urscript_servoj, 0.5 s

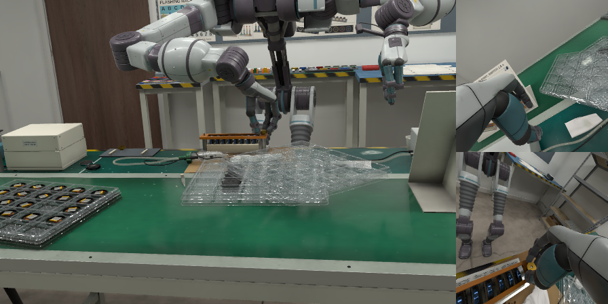R joints 99 28 -91 107 106 -70 -69, 500 80 86, 1 0 -100, -78 63 -1, 17, tips 21 40 153, 34 77 154, 9 79 154. L joints 64 95 -48 127 55 -54 57, 580 480 208, 1 0 -100, -98 -17 -1, 30, tips 22 -23 153, 22 -93 155, 9 -54 92. Torso joints 441. Base. Camera 1962 519 441, -90 -35 -27, -34 94 -6
servoj([1.7240, 0.4834, -1.5855, 1.8599, 1.8447, -1.2157, -1.2014]) # right
rq_move(218) # right
set_thumb([0.021, 0.040, 0.153]) # right
set_index([0.034, 0.077, 0.154]) # right
set_middle([0.009, 0.079, 0.154]) # right
servoj([1.1111, 1.6629, -0.8380, 2.2152, 0.9636, -0.9392, 0.9950]) # left
rq_move(191) # left
set_thumb([0.022, -0.023, 0.153]) # left
set_index([0.022, -0.093, 0.155]) # left
set_middle([0.009, -0.054, 0.092]) # left
set_torso([0.441])
set_base([0.000, 0.000, 0.0000])

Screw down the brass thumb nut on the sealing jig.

servoj([1.7109, 0.6283, -1.6156, 2.0686, 1.4354, -0.8723, -0.3624]) # right
rq_move(251) # right
set_thumb([0.021, 0.045, 0.152]) # right
set_index([0.033, 0.076, 0.153]) # right
set_middle([0.009, 0.074, 0.153]) # right
set_index([0.022, -0.092, 0.155]) # left
set_middle([0.008, -0.054, 0.092]) # left
